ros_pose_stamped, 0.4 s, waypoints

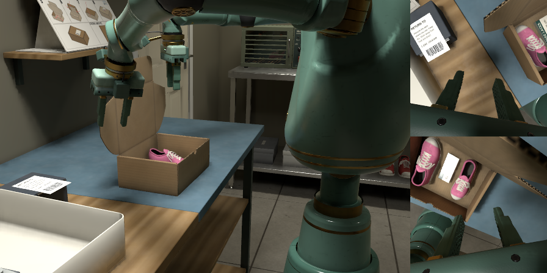R 511 -117 260, 0 -1 -100, 63 -77 1, 45. L 533 235 229, 26 -11 -96, -72 -69 -12, 45. Base. Camera 26 1142 487, 28 -92 -28, -96 -29 1
right_pose: {position: {x: 0.5114, y: -0.1173, z: 0.2604}, orientation: {x: 0.942, y: 0.336, z: 0.000, w: 0.003}}
right_gripper: {position: 0.0451}
left_pose: {position: {x: 0.5326, y: 0.2347, z: 0.2291}, orientation: {x: -0.908, y: 0.395, z: -0.140, w: 0.003}}
left_gripper: {position: 0.0448}
base: {forward: 0.0000, left: 0.0000, turn_left: 0.000}

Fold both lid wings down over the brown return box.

right_pose: {position: {x: 0.5457, y: -0.1664, z: 0.2878}, orientation: {x: 0.830, y: 0.557, z: -0.008, w: -0.001}}
left_pose: {position: {x: 0.5692, y: 0.1921, z: 0.2654}, orientation: {x: -0.794, y: 0.605, z: -0.058, w: -0.002}}
base: {forward: -0.0001, left: -0.0001, turn_left: 0.000}
